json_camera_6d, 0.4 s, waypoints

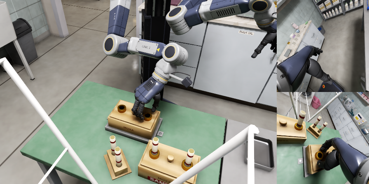R 34 77 788, 0 75 67, -85 35 -39, 41, tips 13 19 124, 24 75 126, 6 75 125, -10 40 62, -21 39 57. L 500 -153 821, -2 77 63, -94 20 -28, 96, tips 15 12 123, 21 -106 124, 4 -106 125, -13 -107 122, -28 -104 102. Base. Camera 682, 1 -75 -66
{"right": {"position": [0.034, 0.077, 0.788], "rotation": [0.522, 0.569, -0.636, -0.853, 0.346, -0.390], "gripper": 0.041, "thumb": [0.013, 0.019, 0.124], "index": [0.024, 0.075, 0.126], "middle": [0.006, 0.075, 0.125], "ring": [-0.010, 0.040, 0.062], "little": [-0.021, 0.039, 0.057]}, "left": {"position": [0.500, -0.153, 0.821], "rotation": [0.338, 0.602, -0.723, -0.941, 0.197, -0.276], "gripper": 0.096, "thumb": [0.015, 0.012, 0.123], "index": [0.021, -0.106, 0.124], "middle": [0.004, -0.106, 0.125], "ring": [-0.013, -0.107, 0.122], "little": [-0.028, -0.104, 0.102]}, "base": [0.000, 0.000, 0.000]}

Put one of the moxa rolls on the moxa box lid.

{"right": {"position": [0.034, 0.068, 0.780], "rotation": [0.516, 0.571, -0.638, -0.856, 0.343, -0.386], "gripper": 0.041, "thumb": [0.014, 0.018, 0.124], "index": [0.023, 0.074, 0.126], "middle": [0.006, 0.075, 0.126], "ring": [-0.010, 0.040, 0.065], "little": [-0.021, 0.039, 0.058]}, "left": {"position": [0.499, -0.152, 0.821], "rotation": [0.329, 0.606, -0.725, -0.944, 0.186, -0.273], "gripper": 0.096, "thumb": [0.015, 0.012, 0.123], "index": [0.021, -0.106, 0.124], "middle": [0.004, -0.106, 0.125], "ring": [-0.013, -0.107, 0.122], "little": [-0.028, -0.104, 0.102]}, "base": [0.000, 0.000, 0.000]}
